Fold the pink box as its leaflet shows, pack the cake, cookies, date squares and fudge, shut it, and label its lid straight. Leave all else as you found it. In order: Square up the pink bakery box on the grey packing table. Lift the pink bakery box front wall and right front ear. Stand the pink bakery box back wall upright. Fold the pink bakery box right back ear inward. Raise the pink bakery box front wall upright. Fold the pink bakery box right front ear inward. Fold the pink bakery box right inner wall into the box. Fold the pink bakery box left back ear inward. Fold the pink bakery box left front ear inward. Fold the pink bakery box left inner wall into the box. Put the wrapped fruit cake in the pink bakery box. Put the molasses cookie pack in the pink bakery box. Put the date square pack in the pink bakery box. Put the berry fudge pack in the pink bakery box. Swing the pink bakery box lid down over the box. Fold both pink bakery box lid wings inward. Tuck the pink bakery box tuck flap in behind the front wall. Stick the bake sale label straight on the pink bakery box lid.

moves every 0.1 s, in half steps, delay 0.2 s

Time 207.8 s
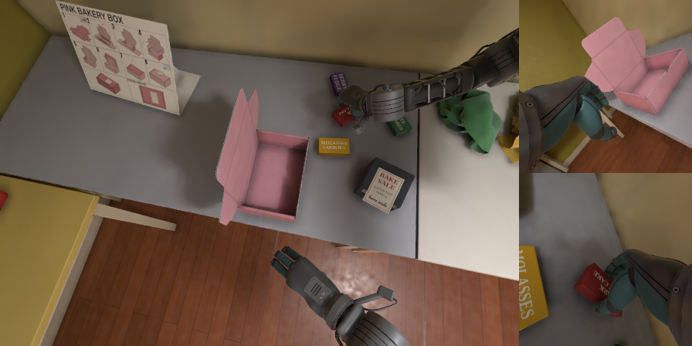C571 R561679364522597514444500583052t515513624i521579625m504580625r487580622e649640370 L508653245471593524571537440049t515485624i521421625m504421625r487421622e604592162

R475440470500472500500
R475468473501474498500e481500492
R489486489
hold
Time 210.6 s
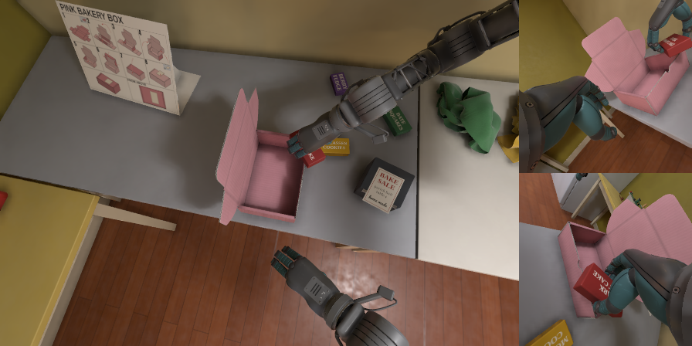C571 R520658321488596523413501451052t515513624i521579625m504580625r488580621e615632377 L508653245471593524571537440049t515485624i521421625m504421625r487421622e604592162

R464498464500464500500
R466498463500464500500
R466498463500462500500
R467498464500462500500
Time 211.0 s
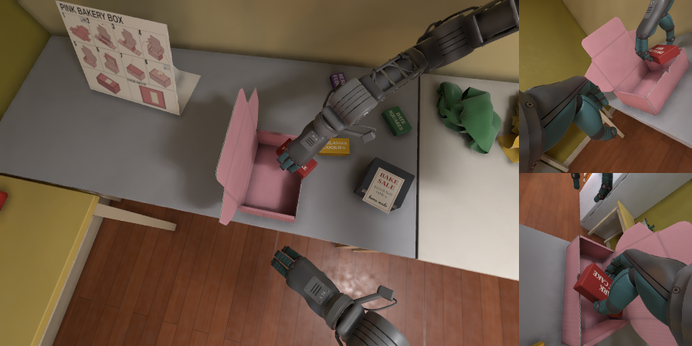C571 R512658312481596519430500429052t515513624i521579625m504580625r488580621e606627376 L508653245471593524571537440049t515485624i521421625m504421625r487421622e604592162

R466498466500464500500
R466500463498464499500
R464502464500464500500
R466510466500464500500
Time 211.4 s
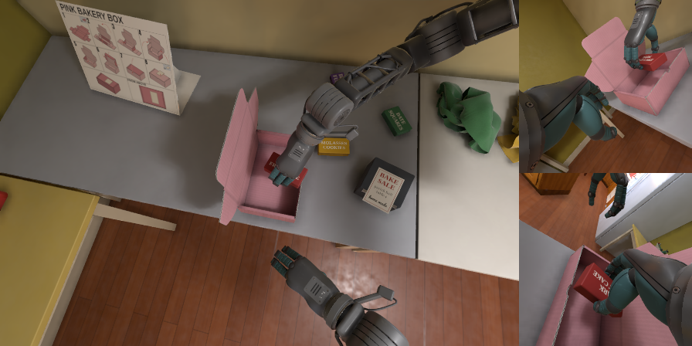C571 R505658304477596513452500412052t515513624i521579625m504580625r488580621e596621372 L508653245471593524571537440049t515485624i521421625m504421625r487421622e604592162

R475544473500472500500
R485576483500482500500
R495598493
R498598499
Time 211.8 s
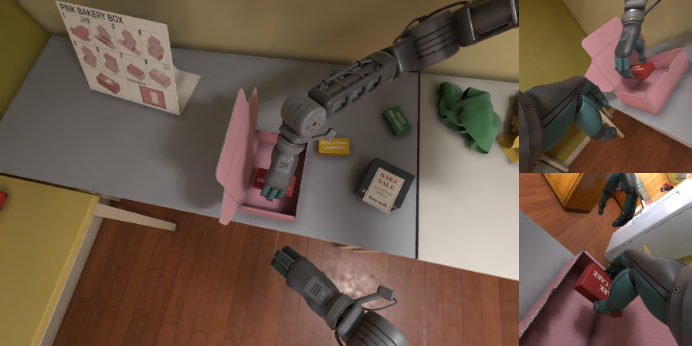C571 R497662296475597506476500403052t515513624i521579625m504580625r488580621e588615364 L508653245471593524571538440049t515485624i521421625m504421625r487421622e604592162

R500580500e502502478
R500552500e495496491
R499522502e495496496
R500506500e500498500
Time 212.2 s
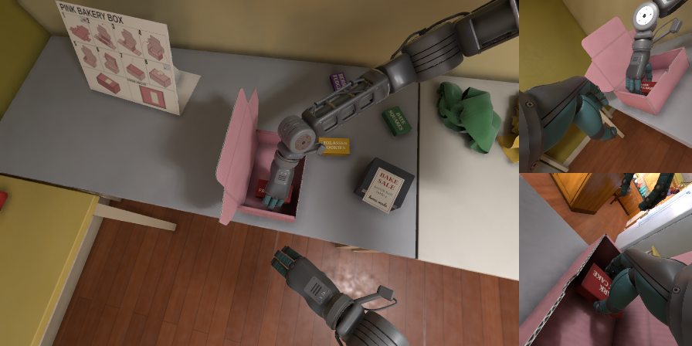C571 R497683295475597505479500402052t515513624i521579625m504580625r488580621e588616357 L508653245471593524571537440049t515485624i521421625m504421625r487421622e604592162

hold
hold
Rt499511499i499494500m500497500r500499500
Rt500504500i500498500m500499500
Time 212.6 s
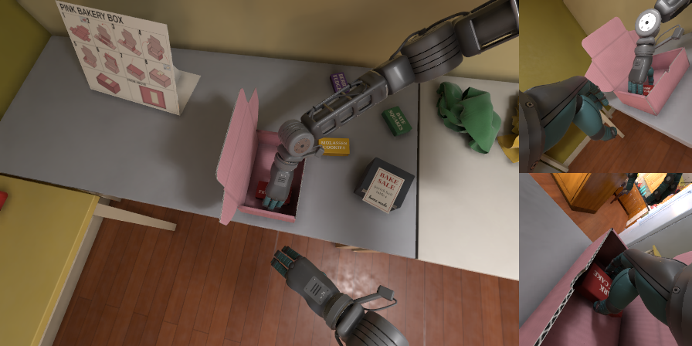C571 R497685295475597505479500402052t515513624i521579625m504580625r488580621e587615357 L508653245471593524571537440049t515485624i521421625m504421625r487421622e604592162

Rt500499500i500501500m500501500r500501500
R500502500t500497500i500503500m500503500r500503500
Rt500495500i500505500m500505500r500505500
Rt500485500i500516500m500516500r500516500
Rm500514500
Rt500491500i500510500
Rt500498500
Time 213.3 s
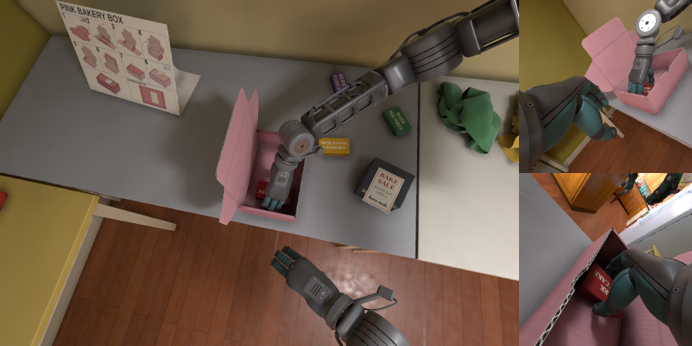C571 R497686295475597505479500402074t515502625i521591626m504591626r488590622e587615357 L508653245471593524571537440049t515485624i521421625m504421625r487421622e604592162

Rt500501500
hold
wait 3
R500494500
R500464500
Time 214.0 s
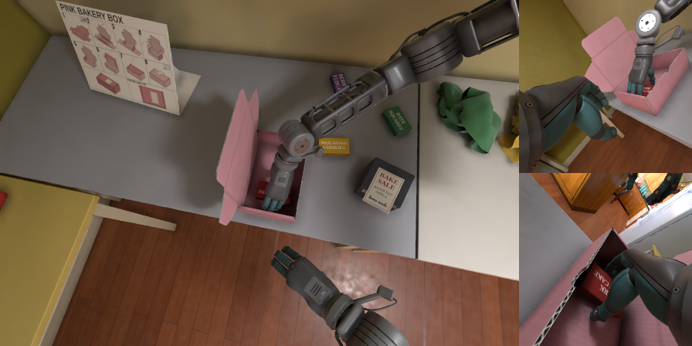C571 R497686295475597505479500402084t515498624i521597626m504596625r488597621e587615357 L508653245471593524571537440049t515485624i521421625m504421625r487421622e604592162

R500432500
R499416502
R500416503
R505418507
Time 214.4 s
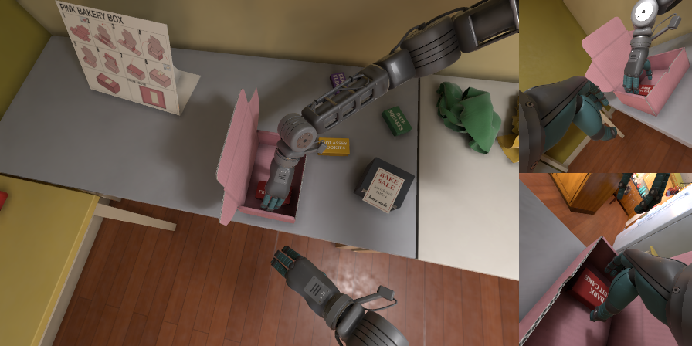C571 R497676295475597505479500402084t515497624i521596626m504596625r488597621e587615360 L508653245471593524571538440049t515485624i521421625m504421625r487421622e604592162

R513422513
R526440531
R538460545
R530482534
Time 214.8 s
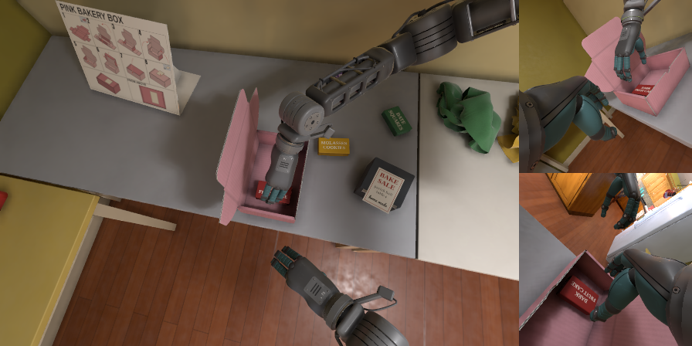C571 R500657299475597505479500402084t515497624i521597626m504596625r488597621e587614370 L508653245471593524571538440049t515485624i521421625m504421625r487421622e604592162

hold
hold
hold
hold
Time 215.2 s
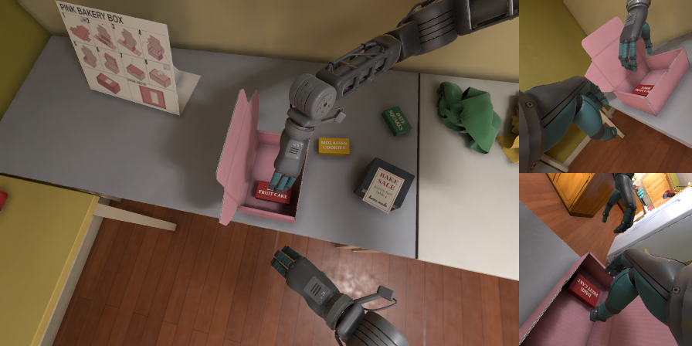C571 R503654303475597505479500402084t515497624i521596626m504596625r488597621e590615376 L508653245471593524571538440049t515485624i521421625m504421625r487421622e604592162

R504500501
R516502505498498496500
R534506512496494492500e525522504
R549506521496492489500e543538501
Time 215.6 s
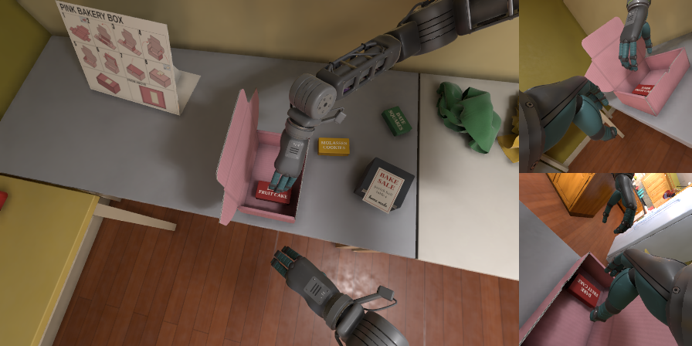C571 R505654303476597505480500402084t515497624i521596626m504596625r488597621e591615376 L508653245471593524571537440049t515485624i521421625m504421625r487421622e604592162

R564508532496492486500e556546501
R571510546496492486500e564548502
R578510559497492485500e572548503
R583512569498492483500e576544504
